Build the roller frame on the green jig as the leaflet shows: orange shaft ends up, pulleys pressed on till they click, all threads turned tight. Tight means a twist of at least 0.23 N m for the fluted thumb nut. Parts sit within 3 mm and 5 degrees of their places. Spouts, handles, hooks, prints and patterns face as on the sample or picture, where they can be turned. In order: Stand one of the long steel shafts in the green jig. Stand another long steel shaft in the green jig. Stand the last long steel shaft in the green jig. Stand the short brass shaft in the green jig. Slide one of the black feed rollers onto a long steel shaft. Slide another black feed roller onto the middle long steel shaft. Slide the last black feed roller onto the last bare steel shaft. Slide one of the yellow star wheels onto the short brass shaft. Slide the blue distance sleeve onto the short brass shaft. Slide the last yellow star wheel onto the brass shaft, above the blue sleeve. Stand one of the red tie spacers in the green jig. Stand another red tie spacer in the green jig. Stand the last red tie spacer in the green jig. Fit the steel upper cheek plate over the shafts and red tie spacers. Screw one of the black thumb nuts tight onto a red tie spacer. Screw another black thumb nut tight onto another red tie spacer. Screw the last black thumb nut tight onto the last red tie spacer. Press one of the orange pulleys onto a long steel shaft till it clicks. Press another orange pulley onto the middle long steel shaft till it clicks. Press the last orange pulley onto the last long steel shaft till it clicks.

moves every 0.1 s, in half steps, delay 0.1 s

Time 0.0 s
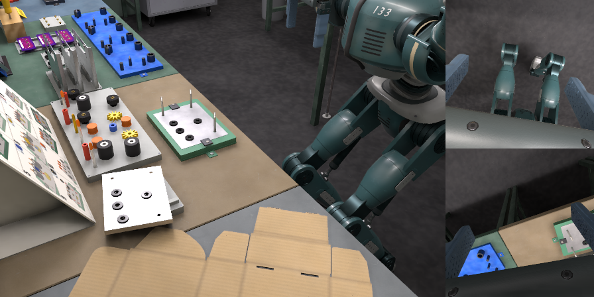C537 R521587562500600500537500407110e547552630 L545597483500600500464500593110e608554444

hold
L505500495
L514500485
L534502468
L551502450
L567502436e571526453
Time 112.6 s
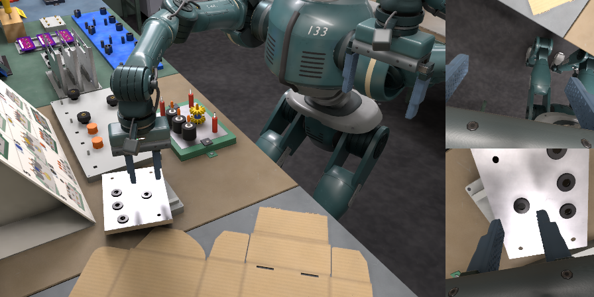C537 R461647419501600500403501474038e473592493 L566598413501600500430501571110e634576414

hold
R498500499
hold
hold
R502508501
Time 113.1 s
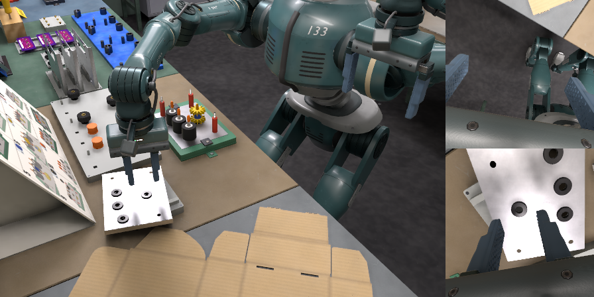C537 R461647419500600500403500474038e474592493 L566598413501600500430501571110e634577414

R502518501
R501532503
R501540503
R501538503
R500530500
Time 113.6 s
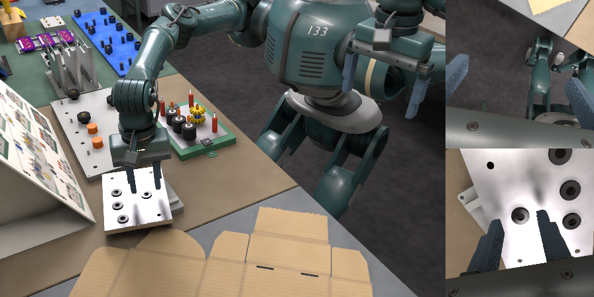C537 R461654419500600500403500474038e472594493 L566598413501600500430501571110e634577414

R500522500
R500516500
hold
R500502500
R500502500500502500462
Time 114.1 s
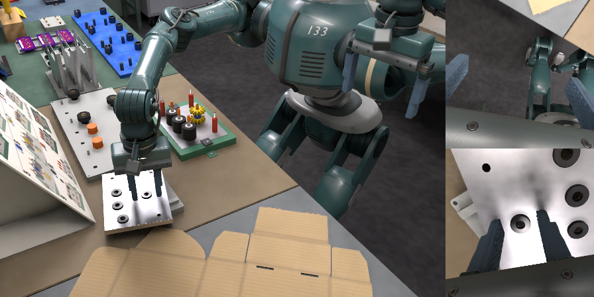C537 R461658419500600500403500474038e472597493 L566598413501600500430501571110e634577414

hold
R500502500500500500500
hold
hold
hold
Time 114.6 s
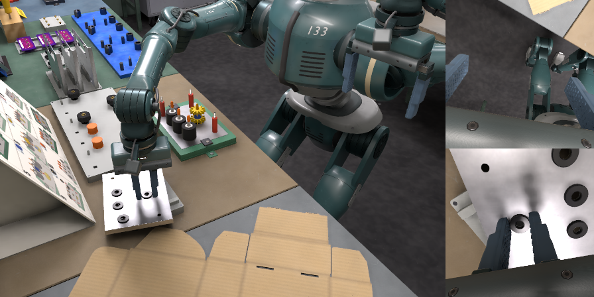C537 R461658419500600500403500475022e472596494 L566598413501600500430501571110e634577414

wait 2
R500490500
R502472501
R504442509
R508424523
R513430548499496502500e461428554
R522452573500492500500e448428574
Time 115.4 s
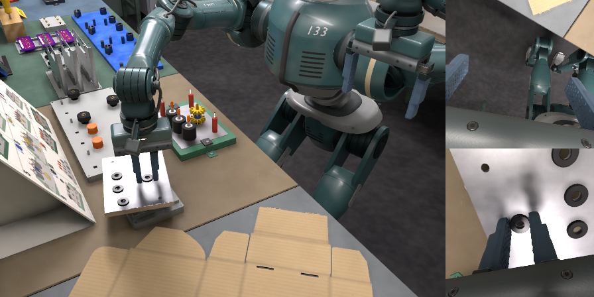C537 R463647422500600500403500474022e470590496 L566598413501600500430501571110e634576414

R528466591500490500500
R532472600500490500500
R532478600500490500500
R530488596501490498500
R527496592501488498500
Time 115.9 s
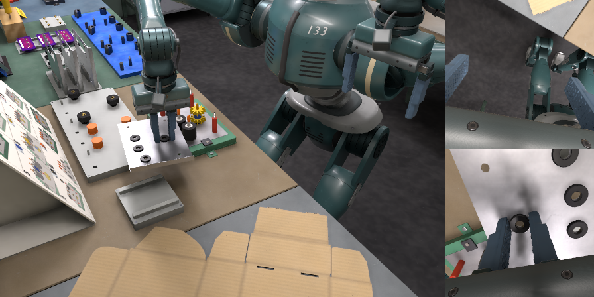C537 R470639447500600499406500466022e457575519 L566598413501600500430501571110e634576414

R528500591500490500500e479480573
R528500591500490500500e484480571
R528498591502490501500
R528500591502490501500
R528500591500490500500
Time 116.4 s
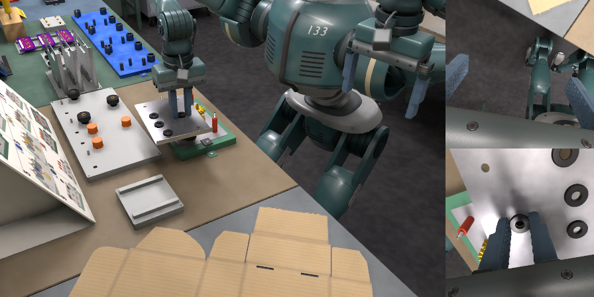C537 R477639471500600500410500457022e451570538 L566598413501600500430501571110e634576414

R527500588500492500500
R525500584500492500500
R520498568500492500500e500500555
R515498547
R509498525503498499500
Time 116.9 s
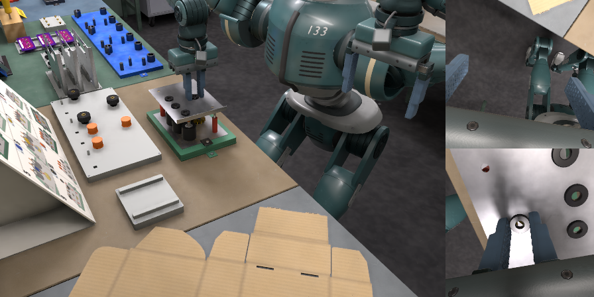C537 R483640492500600499413500451022e448570556 L566598413501600500430501571110e634577414

hold
hold
hold
R500500500
R500506500497498501500
R500514500
